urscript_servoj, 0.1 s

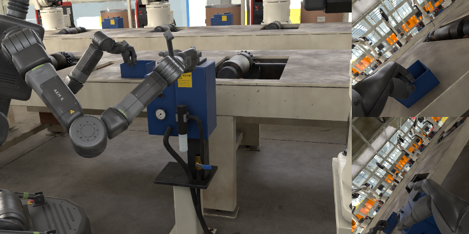R joints 41 41 -3 105 -77 41 -137, 606 -204 867, 10 99 4, 99 -10 3, 96, tips 15 -12 123, 21 106 124, 4 106 125, -13 107 122, -28 104 102. L joints 47 15 -3 116 -16 -89 28, 629 350 748, 35 22 -91, -76 -50 -42, 0, tips 15 -40 123, 24 -54 125, 4 -52 124, -12 -50 122, -27 -51 109. Torso joints 82. Camera 10 -1441 1059, 40 87 -30, 90 -44 -5
servoj([0.7185, 0.7163, -0.0610, 1.8241, -1.3427, 0.7211, -2.3915]) # right
rq_move(0) # right
set_thumb([0.015, -0.012, 0.123]) # right
set_index([0.021, 0.106, 0.124]) # right
set_middle([0.004, 0.106, 0.125]) # right
set_ring([-0.013, 0.107, 0.122]) # right
set_little([-0.028, 0.104, 0.102]) # right
servoj([0.8250, 0.2696, -0.0442, 2.0208, -0.2814, -1.5588, 0.4930]) # left
rq_move(255) # left
set_thumb([0.015, -0.040, 0.123]) # left
set_index([0.024, -0.054, 0.125]) # left
set_middle([0.004, -0.052, 0.124]) # left
set_ring([-0.012, -0.050, 0.122]) # left
set_little([-0.027, -0.051, 0.109]) # left
set_torso([0.082])

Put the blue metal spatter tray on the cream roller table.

servoj([0.7189, 0.7153, -0.0615, 1.8225, -1.3423, 0.7216, -2.3924]) # right
servoj([0.7977, 0.2679, -0.0486, 2.0099, -0.2957, -1.5246, 0.5085]) # left
set_thumb([0.016, -0.065, 0.111]) # left
set_index([0.019, -0.034, 0.115]) # left
set_middle([0.005, -0.046, 0.121]) # left
set_ring([-0.011, -0.045, 0.119]) # left
